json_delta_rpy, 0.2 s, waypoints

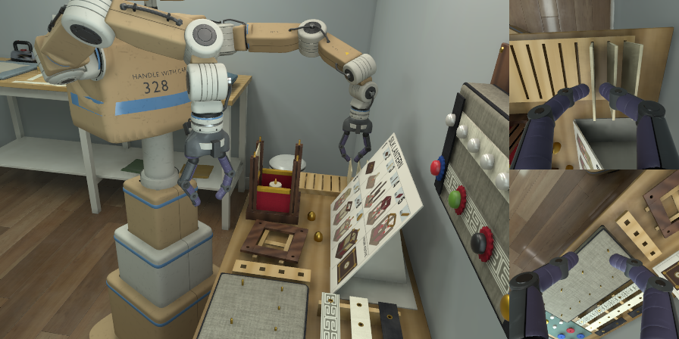R 481 -236 252, -1 0 -100, 29 96 0, 36, tips 0 -26 146, 0 26 146. L 471 441 118, -3 5 -100, 86 51 0, 11, tips 0 14 146, 0 -13 146. Base. Camera 1013 -745 668, -57 70 -43, 77 64 3

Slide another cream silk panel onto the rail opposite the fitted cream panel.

{"right": {"position": {"x": -0.1, "y": 0.2, "z": 0.2}, "rotation": {"roll": 0.1, "pitch": 0.0, "yaw": 0.0}, "thumb": {"thumb_x": 0.0, "thumb_y": -0.6, "thumb_z": -0.1}, "index": {"index_x": 0.0, "index_y": 0.1, "index_z": -0.1}}, "left": {"position": {"x": -0.3, "y": -1.8, "z": 1.1}, "index": {"index_x": 0.0, "index_y": 0.7, "index_z": -0.1}}}
